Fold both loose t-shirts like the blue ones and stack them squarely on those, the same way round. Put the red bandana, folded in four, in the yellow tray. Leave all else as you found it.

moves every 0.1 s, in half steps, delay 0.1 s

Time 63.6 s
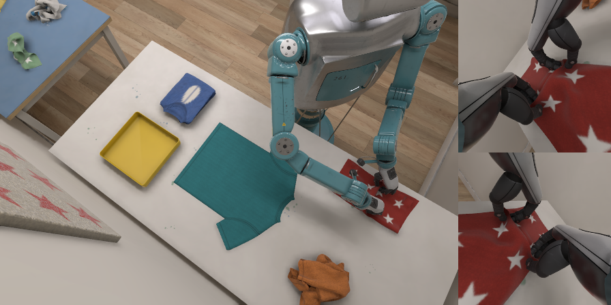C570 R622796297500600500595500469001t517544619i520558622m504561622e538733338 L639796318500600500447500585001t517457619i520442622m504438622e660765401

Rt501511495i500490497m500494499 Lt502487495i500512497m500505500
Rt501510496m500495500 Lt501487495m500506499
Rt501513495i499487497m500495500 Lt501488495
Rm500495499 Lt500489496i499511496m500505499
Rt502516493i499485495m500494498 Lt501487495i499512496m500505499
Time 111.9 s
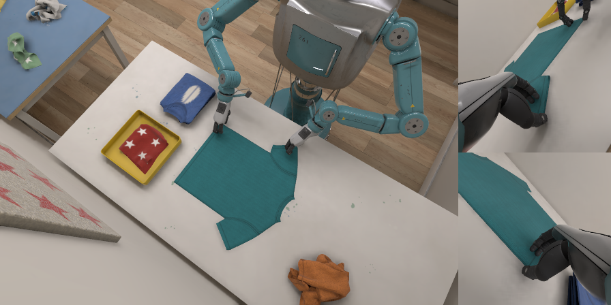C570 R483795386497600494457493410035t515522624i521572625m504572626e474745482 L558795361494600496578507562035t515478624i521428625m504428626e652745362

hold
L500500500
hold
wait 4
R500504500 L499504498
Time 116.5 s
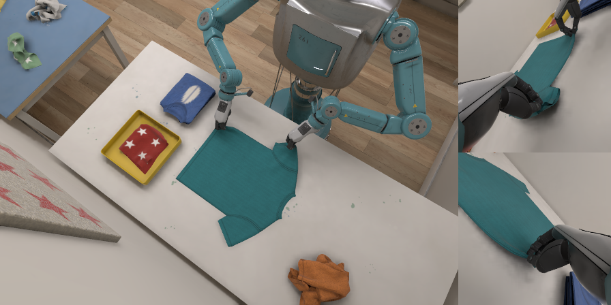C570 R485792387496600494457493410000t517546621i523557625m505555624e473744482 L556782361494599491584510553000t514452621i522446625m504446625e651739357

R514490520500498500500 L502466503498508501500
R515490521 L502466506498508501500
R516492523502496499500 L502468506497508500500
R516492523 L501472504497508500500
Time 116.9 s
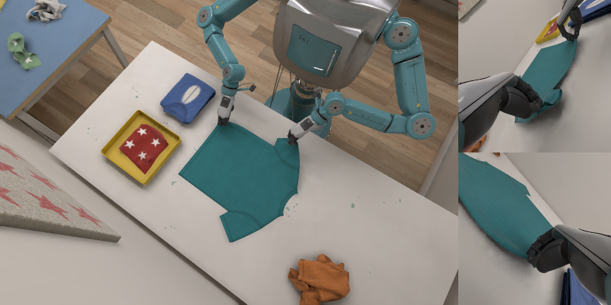C570 R488790391496600494458493410000t517546621i523557625m505555624e473744485 L556775362492599490587511548000t514452621i522446625m504446625e651736356

R515494521500498500500 L502478503497508500500
R515496521500498500500 L503482505498508501500
R515496521e495492513 L503484505498506501500
R517496520500496500500e494492512 L501486504500504500500
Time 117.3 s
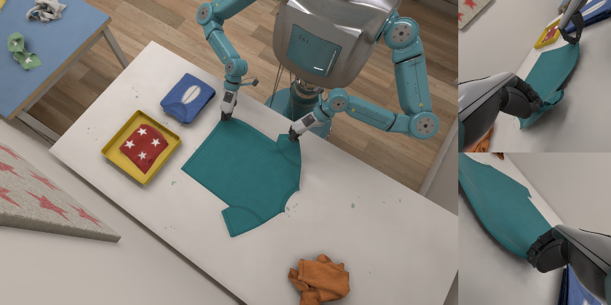C570 R491789396496600494460493409000t517546621i523557625m505555624e472743489 L557770362492599489590512543000t514452621i522446625m504446625e652734355

R514496520 L502488506500504500500
R514496520 L503490505499506498500
R514496520500498500500 L503492505
R513500518 L503494505500504500500
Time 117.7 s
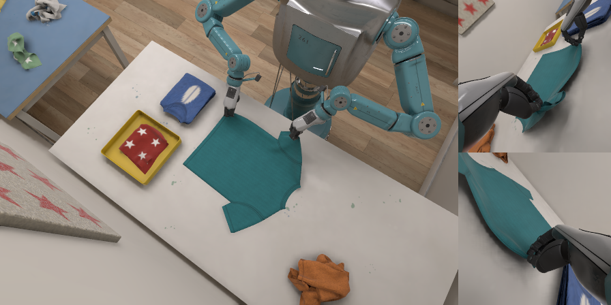C570 R494788400496600494461493408000t517546621i523557625m505555624e472742492 L557768363492599489591512539000t514452621i522446625m504446625e652733354

R510500515 L501496504500504500500
R508500511502498499500 L501498502
R506500508 L501500502500502500500
R503500505 L501500502
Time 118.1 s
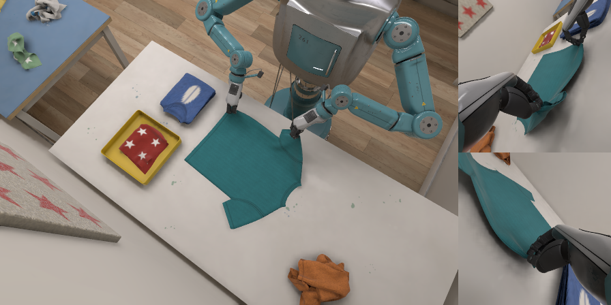C570 R496788403496600494463493408000t517546621i523557625m505555624e472742494 L558767364492599489592512537000t514452621i522446625m504446625e653732354

hold
hold
hold
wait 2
R497498500 L498498494502500499500
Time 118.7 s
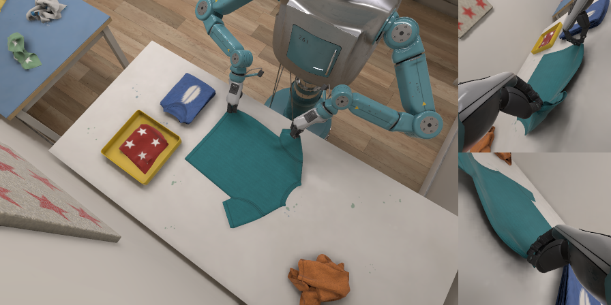C570 R497788404496600495463494407000t517546621i523557625m505555624e472742494 L558767364491599489592512537000t514452621i522446625m504446625e653732354

R493498497502502499500 L495498486503498498500
R489498495503504498500 L492498474503494498500
R487496495505506497500 L489498466505492497500
R483494493507506495500 L487498460507492495500
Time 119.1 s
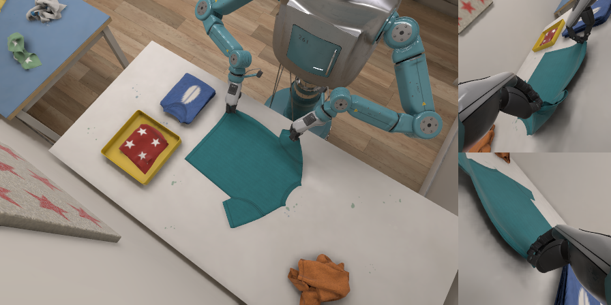C570 R495787403498600497460496408000t517546621i523557625m505555624e471741493 L556767360494599492591509541000t514452621i522446625m504446625e651731353

R480496492508506494500 L486498459508492494500
R481498491508508494500 L483498458508490494500
R483496490508508494500 L481500459508490494500
R483498490508508494500 L481500462507490495500e473490490
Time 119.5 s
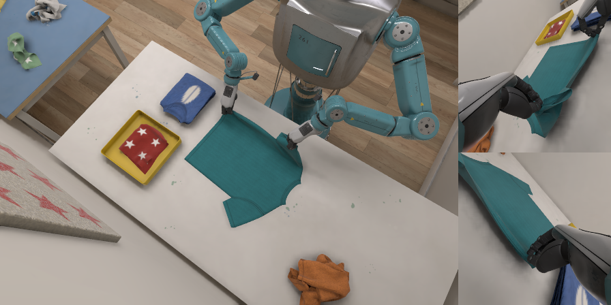C570 R491786401502600503455504411000t517546621i523557625m505555624e470741489 L553767351498600497588503547000t514452621i522446625m504446625e647730351

R485498489508506494500 L479500466507490495500
R486500488508506494500 L477502467508492494500
R488500486508506494500 L475508468507492493500
R488502486508506494500 L477514470507492493500
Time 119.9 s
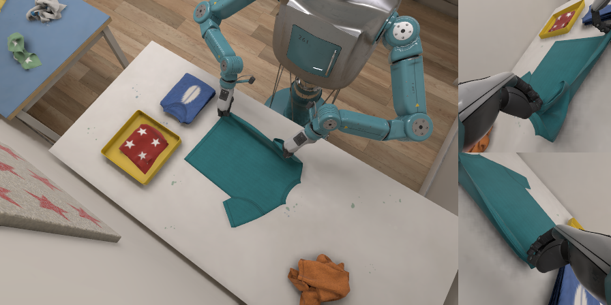C570 R488786399507599509452511413000t517546621i523557625m505555624e470741485 L548767344503600503585496553000t514452621i522446625m504446625e640729349

R489502488508506494500 L477518470505492494500
R488502486509506496500 L478520472507492495500
R488504486509506496500 L476524473507492493500
R488504486507506495500 L479528473507492493500
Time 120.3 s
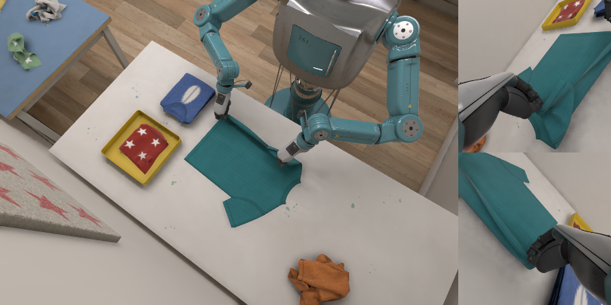C570 R486787396511598515448519416000t517546621i523557625m505555624e471741480 L544772338508599509581489557000t514452621i522446625m504446625e632730349

R489504488507506495500 L480528475505492494500
R491504491507504495500 L485522481505494497500t505476486m501511494
R495502493505504497500 L488516486503496498500
R498502497
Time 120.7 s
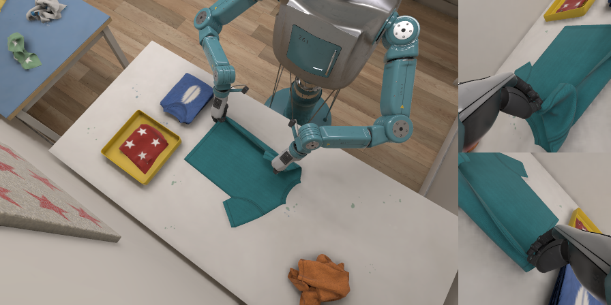C570 R484788394515597519446524419000t517546621i523557625m505555624e471741476 L540777334511598514578483560000t514452621i522446625m503446625e627731350

L497504500
hold
R500500500 L500500500
hold
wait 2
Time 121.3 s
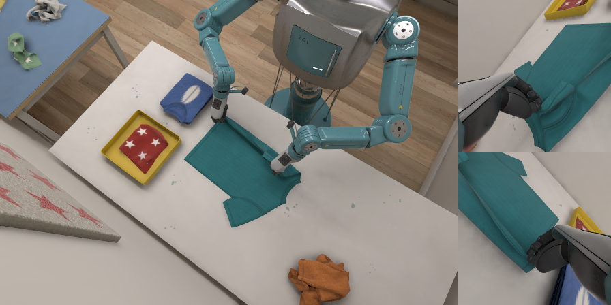C570 R484788394515597519446524419000t517546621i523557625m505555624e471741476 L540777334511599513578483560000t514452621i522446625m503446625e626731350

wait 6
R499502498502500499500 L498504497502498499500
R497504495503500498500 L494510492502496496500
R493504493505502497500 L487516485504494495500
R491506491505502497500 L483520480504494495500
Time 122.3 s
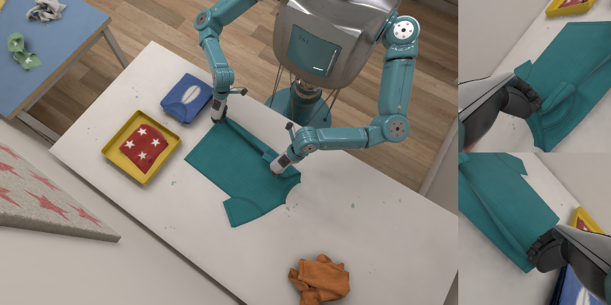C570 R484788394517596521446527420000t517546621i523557625m505555624e471741474 L539779332512598515576481562000t514452621i522446625m503446625e624731350

R493508490507502495500 L482522478505492494500
R493508490507502495500 L482524478505492494500
R492508489508502497500 L481524479505492494500
R492510489508504497500 L480524478504492495500
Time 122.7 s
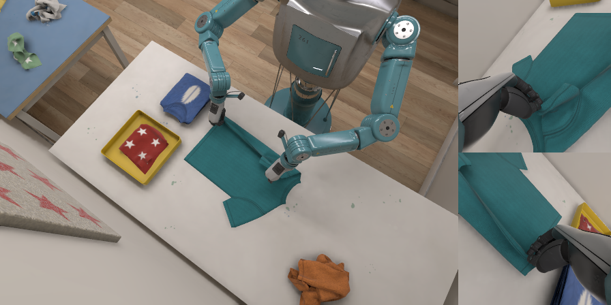C570 R482790392520595525445532423000t517546621i523557625m505555624e472741470 L535784328516597521571474565000t514452621i522447625m503446625e616731352

R492510489507504495500m500491496 L481524477503492493500
R492508489505502497500 L482524478503492493500
R492508489505502497500 L481522479504494495500
R493508490506504498500t502523488 L482522478502494496500
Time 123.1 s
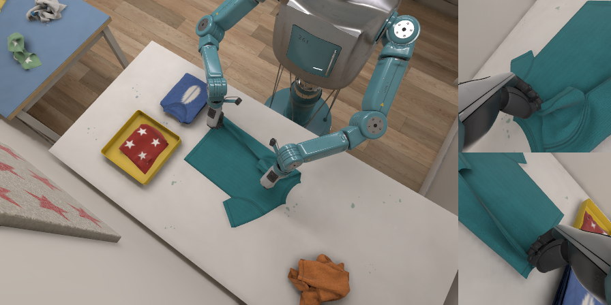C570 R480792389523593529445537426000t517546621i523556625m505554624e474741466 L531789323519595525567469568000t514452621i522447625m503446625e606730355

R494506492 L485518481502494496500
R495506493503502498500i497479490 L488516486502496496500
Rt503524487 L491510491500498497500
R498502497502500499500i498478490 L494506495
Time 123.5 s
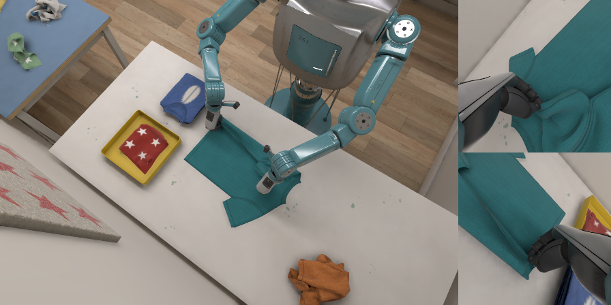C570 R480793388525592531444540428000t515546621i519557625m505554624e474740464 L528792320521594527564466569000t514452621i522447625m503447625e598728358

L498504497
Rt504524487
Rm500491496 Li497520490
hold
hold
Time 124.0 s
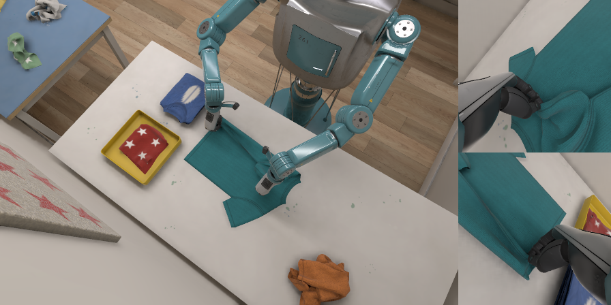C570 R479793388525591532444540428000t515546621i519557625m504554624e475740463 L528793320521594527563466569000t514452621i522447625m503446625e597728358

hold
hold
hold
hold
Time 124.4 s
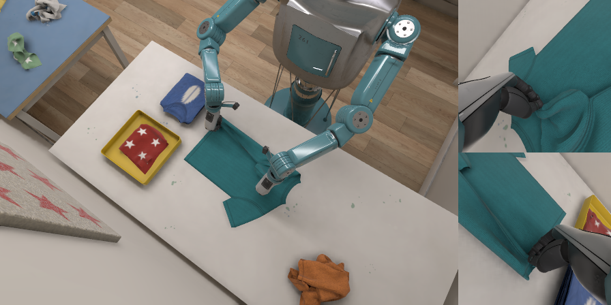C570 R479793388525591532444540428000t515546621i519557625m503554624e475740463 L528793320521594527563466569000t513450620i522453623m503446625e597728358

hold
R499500498t504523488i500478490 L499500498t505480489i498513493m502511495
R498500497t502513495i501486495m501496498 L498498497t504490496i498506497m502506497
R497498495t500495501i501498499m501504500 L497498495t502509502i500493501m501497499
Rt499490503i499502500m501505501 L497498495t502513504i500491503m500497500
R498498497t499483503i499508500m500510501 L497498495t502522505i500489502m500492500
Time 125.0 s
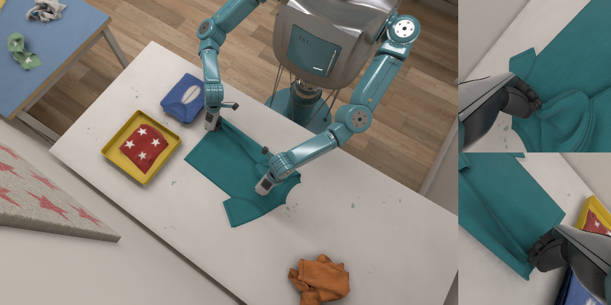C570 R479793387525591532444540428000t515542623i521557625m504557624e475740463 L528792319521594527563466569000t513452621i521447624m504442625e595727359

R498498497t500489502i499505500m500504501 Lt503519505i500494502m501497500
R497498495t500491500i500507500m500506500 L498498497t501512501i500492500m500493500
Rt500499500i500501500m500501500 L497498495t500501500i500498500m500499500
R498498497t500495500i500506500m500506500 L495498496t499503499i500494499m500495500
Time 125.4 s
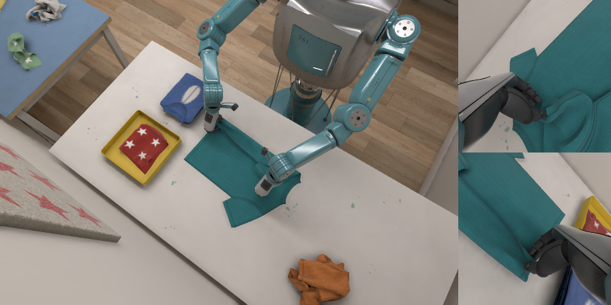C570 R478793386525591532444541428019t515529624i521564625m504564625e475740462 L527792318521594527564466569019t516471625i521437626m504437625e594726359

R498498497 Lt500504500i500494500m500495500
R498500497 L499500498t500504500
R499500498
hold
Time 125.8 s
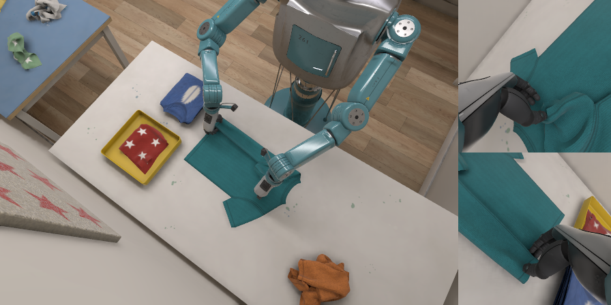C570 R478792386525591532444540428028t515526625i521568625m504568625e475740461 L527792318521594527563466570027t515474625i521432626m504432625e593726360

hold
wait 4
R499494498498500501500t500499500 L495492496497500502500t500501500i500499500m500499500
R497488495497500502500t500498500i500501500m500501500e494490502 L491480491495502506500t500502500
R494480492493500507500 L491472487491508509500i500498500m500498500
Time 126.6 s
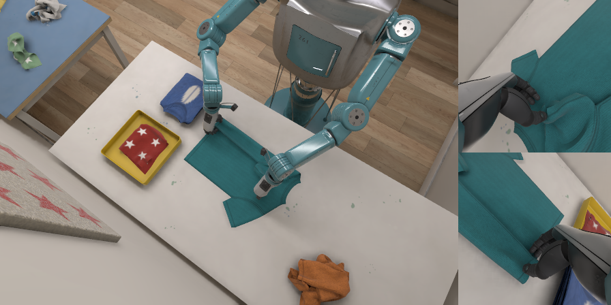C570 R478791385524592531444539427028t515525625i521569625m504568625e474739462 L525790317519595525565469570029t515475625i521431626m504431625e593725359

R494474492491500509500t500498500i500502500m500502500 L492468489489512512500t500502500
R493474493489502508500 L494472495489516512500
R493476493489502508500 L497478500492520510500t500502500i500499500m500499500
R494480495489502508500m500501500 L495480503492522510500
